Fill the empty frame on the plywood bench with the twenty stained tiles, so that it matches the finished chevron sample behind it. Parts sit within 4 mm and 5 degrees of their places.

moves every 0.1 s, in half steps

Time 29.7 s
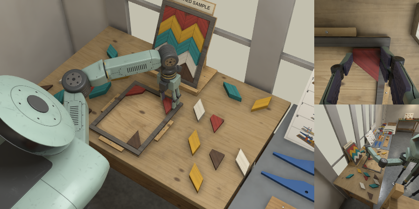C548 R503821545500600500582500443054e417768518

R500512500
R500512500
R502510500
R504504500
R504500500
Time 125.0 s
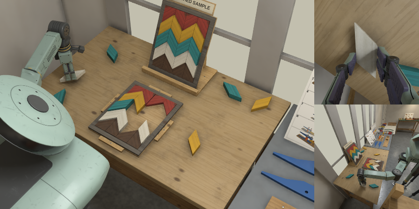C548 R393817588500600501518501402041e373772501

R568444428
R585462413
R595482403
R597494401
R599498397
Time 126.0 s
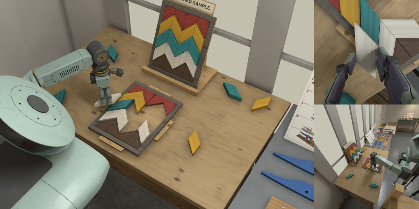C548 R440810539499600501518501402041e365758488

R599504399e521514531
R593508405
R585514413496502500500e535506537
R574522424e537524545
R552526450498500498500e525526535
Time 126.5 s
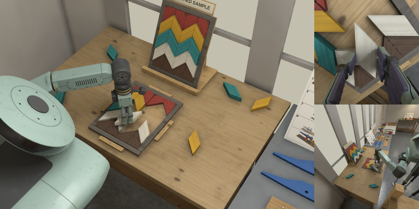C548 R461814517499600500517500401041e373761497

R531522469
R512512486
R504504496
hold
hold
R500502500
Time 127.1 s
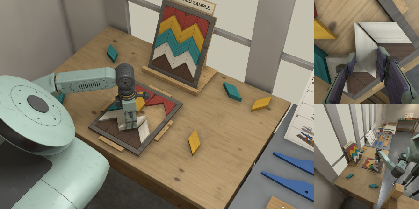C548 R463816514500600500517500402041e375762499

R500504500
R500506500
R502508500
R502512500
R500512500
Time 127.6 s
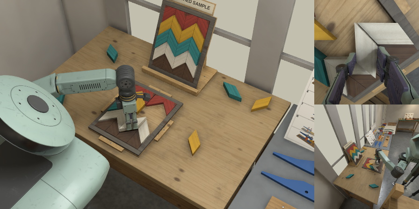C548 R464818514500600500517500402041e375763499

R498512500
R498512500
R500512500
R500512500
R500510498
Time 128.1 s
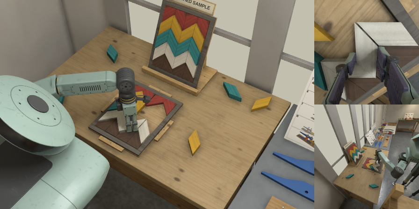C548 R463822514500600500517500402041e374765500

R500508498
R502504498
R502500498
hold
hold
hold
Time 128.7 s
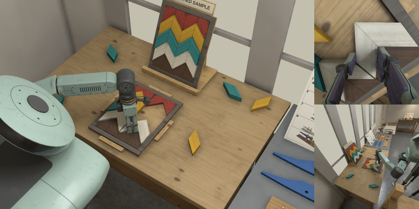C548 R464822514500600500517500402041e374765500

R500500500500500500510
R500500500500500500508
hold
hold
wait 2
R500488500
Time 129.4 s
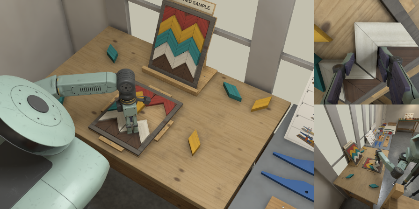C548 R464822514500600500517500402049e374765500

R504476498500498500500
R516466495500490500500
R532464491500476500506
R559476484500456500500e555486530
R585488477500440500500e580504551
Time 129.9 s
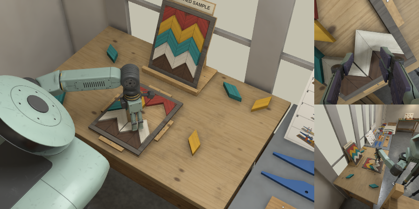C548 R468815513500600500529500404053e381760502

R605498469500426500500e602506557
R617500466500416500500e616502554
R619500464500412500500e623500544
R621502464500412500500e625502534
R619504466500414498500e621500522
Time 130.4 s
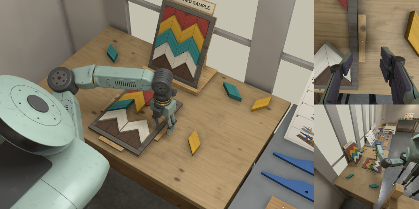C548 R499815504499600500588501452055e410761514

R619508466500414498500e622508516
R609516470502422498500e610502506
R589524475502436498500
R563526482500454498500
R536522491500472498500
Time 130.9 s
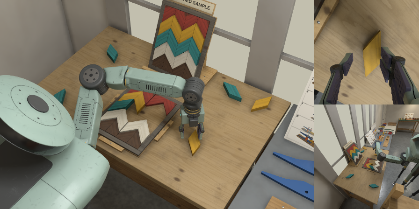C548 R523818496499600500600501508055e436760515

R516514497500486498500
hold
hold
hold
R500508502
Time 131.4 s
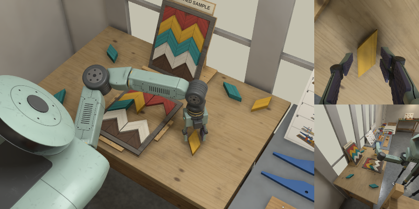C548 R526821495500600500598500517055e438761515

R500514500
R500518500
R500516500
R500512500
R500506500
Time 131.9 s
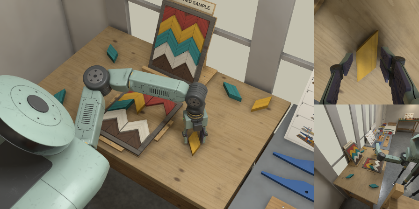C548 R526824496500600500599500517055e438762516

hold
R500500500500500500483
hold
hold
hold
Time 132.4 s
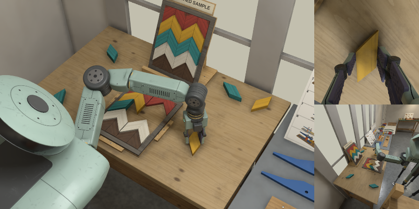C548 R526824496500600500599500517041e438762516

hold
R500500500500500500495
hold
hold
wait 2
R496486504
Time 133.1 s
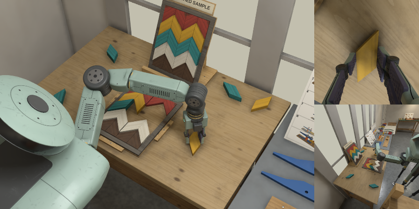C548 R526824496500600500599500517041e438762516

R488470512
R473452529e466504505
R454442551e452518510
R434452574e434514508
R419468589e416508503
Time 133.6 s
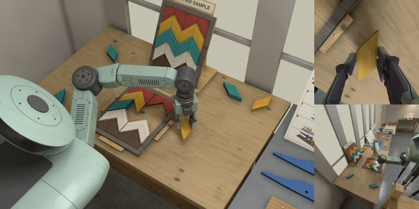C548 R515813508500600500599500517041e428763517

R411490597
R413504595e414506493
R417518589e424504490
R432524576
R454526553
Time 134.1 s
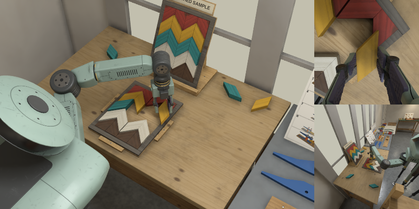C548 R496815528500600499599500517041e408766516

R473522531
R488514514
hold
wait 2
R500500498
R500504498
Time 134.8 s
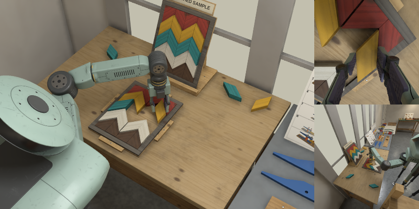C548 R493818532500600500599500517041e405767515

R500506500
R500510500
R500512500
R500512500
R500512500
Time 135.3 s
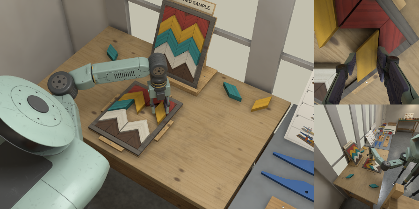C548 R493820532500600500599500517041e405769516

R500512500
R502508502
R506504504
hold
R504500502
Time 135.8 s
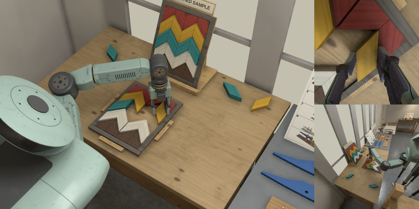C548 R494822533500600500599500517041e405769516

R502500500
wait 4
R500500498
hold
hold
hold
R500500498500500500510
R502500498500500500508
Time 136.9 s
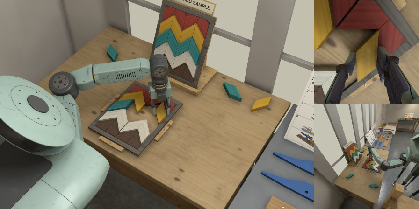C548 R494822533500600500599500517042e405769516

R502500500
R500500502
hold
hold
hold
R500488500
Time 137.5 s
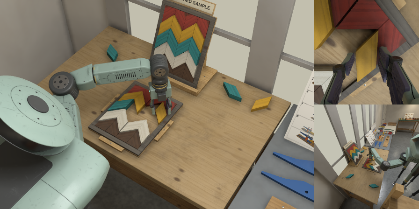C548 R494822533500600500599500517049e405769516

R504476500500502500500
R516464501500510500500
R534464501500522500506
R564474502500540500500
R590490503500556500500
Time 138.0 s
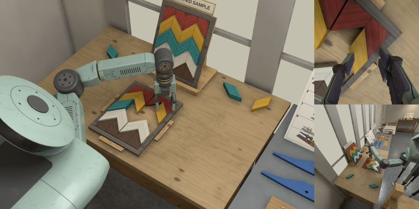C548 R501815533500600500600500502049e413767517

R610500504500570500500
R620502504500578500500
R624500506502580498500
R628500506502580498500
R628502506502580498500
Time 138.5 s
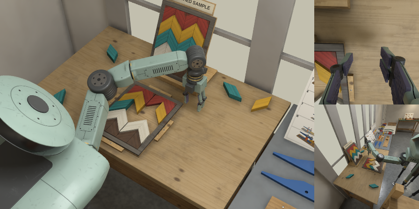C548 R531814534500600499579500439055e445770517

R624504504502578498500
R610506504502570498500
R594508503502560498500
R566510504502542498500
R540510503502526498500
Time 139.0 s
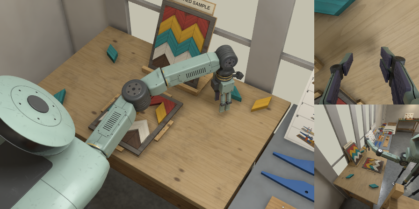C548 R557816534499600499533499406055e474773505

R516506505504512498500
hold
hold
R500500500
B501500500
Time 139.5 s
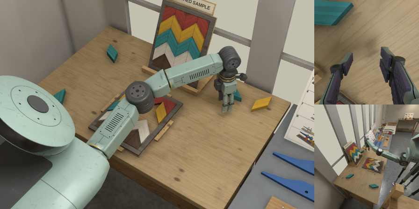C548 R559817535500600500528500404055e476773504

B505496500
B513488500
B523478500
B531469500
B537464500
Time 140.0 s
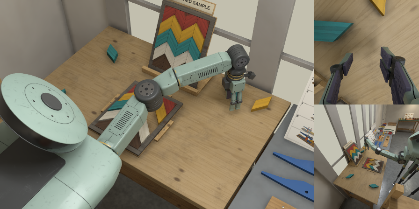C548 R570817537500600501528500404055e487773507

B539462500
B539462500
B537464500
B531470500
B523478500
